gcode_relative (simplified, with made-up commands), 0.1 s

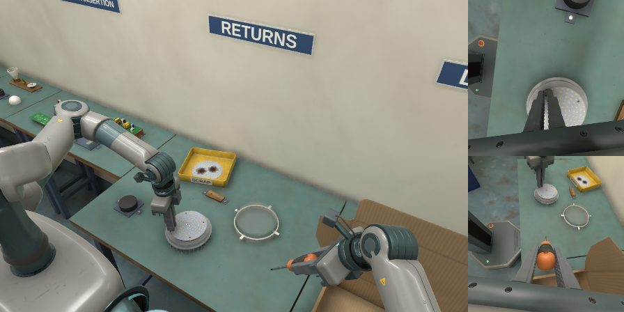R 421 -349 272, 15 55 -82, 97 -26 0, 32. L 467 120 57, 0 0 -100, 93 37 0, 8. Base. Camera -49 -470 968, 65 42 -63, 54 -84 -1

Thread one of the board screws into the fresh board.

T1 G91 G1 X0.0 Y0.0 Z0.0 A0.0 B0.0 C0.0 S0.0
T2 G91 G1 X0.0 Y0.0 Z0.0 A0.1 B0.1 C-0.2 S0.0
